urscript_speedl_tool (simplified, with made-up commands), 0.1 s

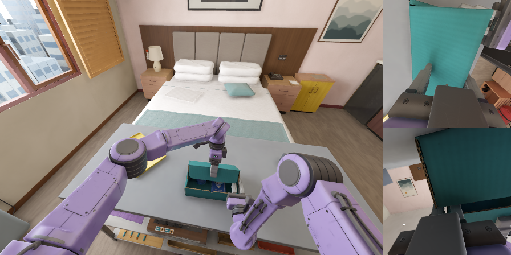R 209 628 361, 13 6 99, -99 0 13, 17. L 100 576 399, -3 98 -20, -13 -21 -97, 69. Base. Camera 1552, 0 64 77, 100 0 0

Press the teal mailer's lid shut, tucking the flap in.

right: speedl(in_tool([0.002, -0.057, -0.172, 0.00, 0.42, 0.03]), a=5)
right: rq_move(208)
left: speedl(in_tool([0.000, 0.000, 0.000, 0.00, 0.00, 0.00]), a=5)
left: rq_move(70)
set_base([0.000, 0.000, 0.00])
